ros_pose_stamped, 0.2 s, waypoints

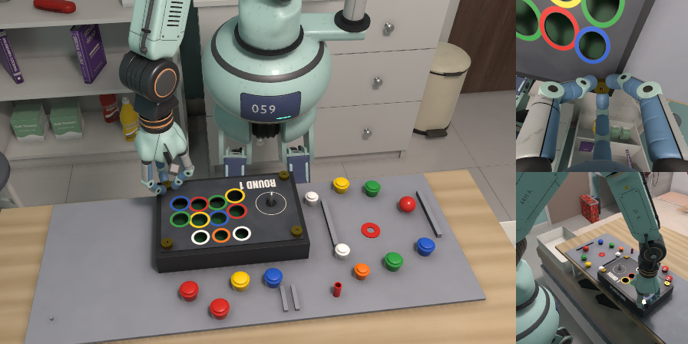R 342 -227 857, 1 0 -100, -16 -99 0, 15, tips 0 -15 146, 14 6 146, -13 8 147. Base. Camera 1059 -87 1583, -71 4 -70, 5 100 1
pose: {position: {x: 0.3417, y: -0.2265, z: 0.8566}, orientation: {x: 0.997, y: -0.081, z: 0.004, w: 0.002}}
gripper: {position: 0.0145}
thumb: {thumb_x: 0.0000, thumb_y: -0.0155, thumb_z: 0.1461}
index: {index_x: 0.0138, index_y: 0.0061, index_z: 0.1462}
middle: {middle_x: -0.0128, middle_y: 0.0083, middle_z: 0.1467}
base: {forward: 0.0000, left: 0.0000, turn_left: 0.000}

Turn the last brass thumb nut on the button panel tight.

pose: {position: {x: 0.3417, y: -0.2266, z: 0.8566}, orientation: {x: 0.982, y: -0.189, z: 0.003, w: 0.003}}
gripper: {position: 0.0004}
thumb: {thumb_x: 0.0000, thumb_y: -0.0047, thumb_z: 0.1410}
index: {index_x: -0.0031, index_y: 0.0021, index_z: 0.1381}
middle: {middle_x: 0.0001, middle_y: -0.0035, middle_z: 0.1386}
